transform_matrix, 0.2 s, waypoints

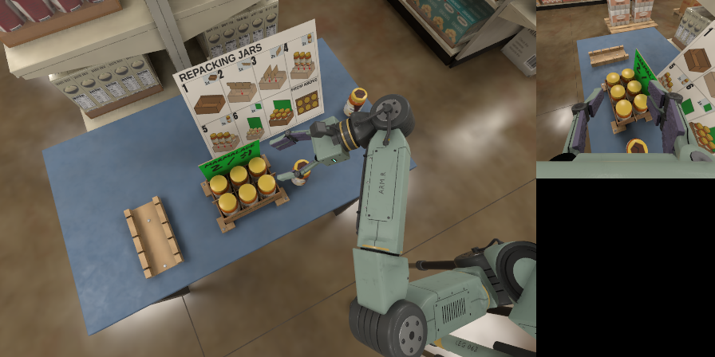R 759 120 247, 56 60 -58, 73 -68 1, 70. Base. Camera 624 330 823, 21 -25 -94, -76 -65 0
matrix: 0.388 0.734 0.557 0.759 0.428 -0.679 0.596 0.120 0.816 0.007 -0.578 0.247; gripper: 0.070
base: 0.000 0.000 0.000

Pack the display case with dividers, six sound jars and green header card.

matrix: 0.398 0.732 0.553 0.757 0.424 -0.681 0.597 0.120 0.814 -0.003 -0.582 0.246
